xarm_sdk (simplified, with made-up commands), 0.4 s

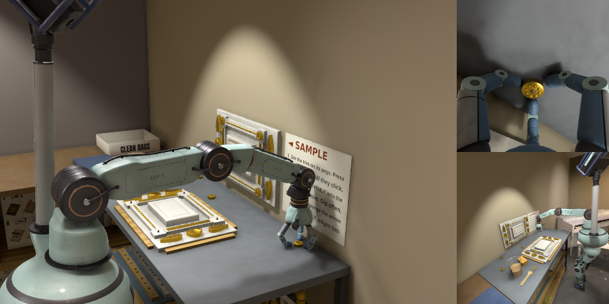R 706 27 0, 3 0 -100, -27 96 -1, 43, tips 0 -29 133, 26 15 132, -26 15 132. Base. Camera -225 -1157 755, 46 84 -27, 88 -48 1
arm.set_servo_cartesian([706.1, 27.0, 0.5, -179.5, 1.8, -164.5])
arm.set_gripper_position(257)
arm.move_thumb(0.0, -29.2, 132.7)
arm.move_index(25.6, 15.0, 132.5)
arm.move_middle(-25.5, 14.8, 132.4)
base.move(0.0, 0.0, 0.0)

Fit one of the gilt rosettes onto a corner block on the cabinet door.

arm.set_servo_cartesian([706.1, 26.9, 0.3, -179.5, 1.8, -164.5])
arm.set_gripper_position(193)
arm.move_thumb(0.0, -23.2, 132.7)
arm.move_index(21.6, 12.0, 132.4)
arm.move_middle(-21.5, 12.8, 132.4)
